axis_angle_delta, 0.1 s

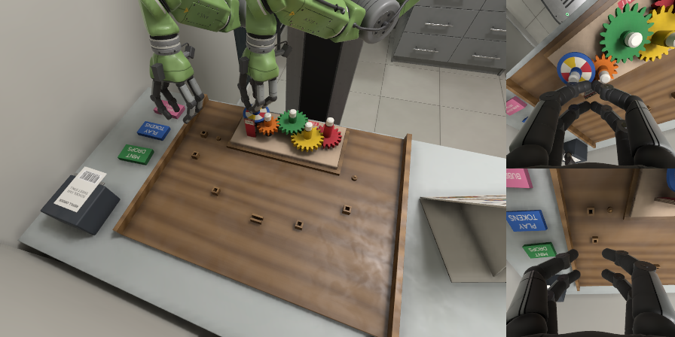R 484 -251 158, 26 0 -97, -1 100 0, 34, tips 18 -25 147, 18 25 146, -18 25 146, -18 -25 146. L 389 -85 140, 14 -10 -99, 57 82 0, 0, tips 19 8 145, 18 -7 145, -18 -7 146, -18 7 146. Base. Camera 838 122 596, -48 -26 -84, -35 93 -9

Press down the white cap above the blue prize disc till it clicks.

right position: 0.0 0.0 0.0; thumb: 0.0 0.0 0.0; index: 0.0 0.0 0.0; middle: 0.0 -0.1 0.0; ring: 0.0 0.0 0.0
left position: -1.3 -2.4 -0.2; rotation: -0.87 -0.01 -0.50 0.1; gripper: 0.2; thumb: 0.0 0.2 0.2; index: 0.0 -0.3 0.2; middle: 0.0 -0.2 0.2; ring: 0.0 0.2 0.2
base: 0.0 0.0 0.0
